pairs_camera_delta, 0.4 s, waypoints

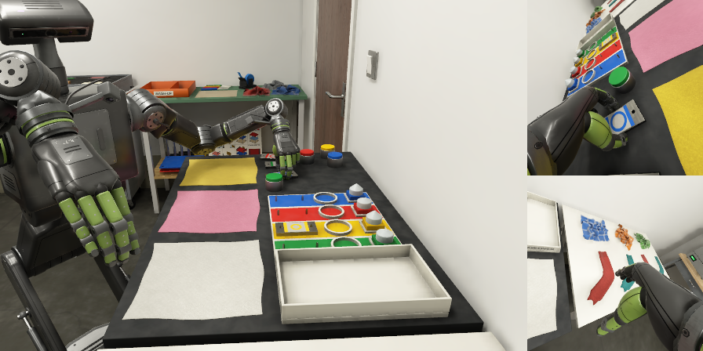R -215 79 509, 2 92 39, 77 24 -60, 96, tips 15 -12 123, 21 106 124, 4 106 125, -13 107 122, -28 104 102. L 62 -8 1261, 2 93 36, -27 -34 90, 48, tips 15 -14 124, 24 -77 126, 6 -77 126, -10 -40 66, -21 -39 60. Base. Camera 494, -2 -92 -38

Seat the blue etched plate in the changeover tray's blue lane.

R: position x=+0 y=+0 z=+0 rotation rx=+0.0 ry=+0.0 rz=-0.1 | L: position x=+0 y=+0 z=+1 rotation rx=-0.1 ry=+0.0 rz=+0.0 grip=-18 thumb thumb_x=+1 thumb_y=-22 thumb_z=-4 index index_x=-1 index_y=+11 index_z=-2 middle middle_x=+0 middle_y=+13 middle_z=-3 ring ring_x=+0 ring_y=+0 ring_z=-5 little little_x=+0 little_y=+0 little_z=-3 | base forward=+0 left=+0 turn_left=+0.0
